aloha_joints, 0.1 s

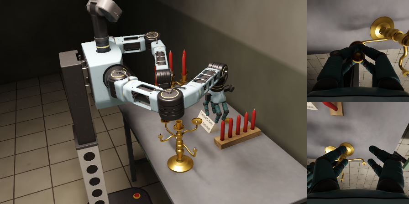R joints 93 68 -89 104 92 -93 118, 464 -323 1060, 0 0 -100, 15 -99 0, 50, tips 19 -33 131, 19 33 131, -19 33 131, -19 -33 131. L joints 93 -5 -103 100 90 -77 -168, 299 -108 975, 0 1 -100, -4 -100 -1, 0, tips 19 5 130, 19 -2 129, -19 -8 130, -19 9 130. Torso joints 771. Base. Camera -106 -1393 1828, 23 84 -50, 95 -30 -7
[1.616, -0.081, -1.792, 1.743, 1.576, -1.347, -2.934, 0.00, 0.019, 0.005, 0.130, 0.019, -0.002, 0.129, -0.019, -0.008, 0.130, -0.019, 0.009, 0.130, 1.616, 1.180, -1.557, 1.815, 1.603, -1.621, 2.057, 0.45, 0.019, -0.033, 0.131, 0.019, 0.033, 0.131, -0.019, 0.033, 0.131, -0.019, -0.033, 0.131, 0.771, 0.000, 0.000, 0.000]

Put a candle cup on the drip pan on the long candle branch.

[1.616, -0.080, -1.791, 1.744, 1.578, -1.349, -2.856, 0.07, 0.018, 0.015, 0.130, 0.019, -0.014, 0.130, -0.019, -0.015, 0.130, -0.019, 0.015, 0.130, 1.616, 1.180, -1.557, 1.817, 1.603, -1.621, 2.059, 0.45, 0.019, -0.033, 0.131, 0.019, 0.034, 0.131, -0.019, 0.033, 0.131, -0.019, -0.033, 0.131, 0.771, 0.000, 0.000, 0.000]
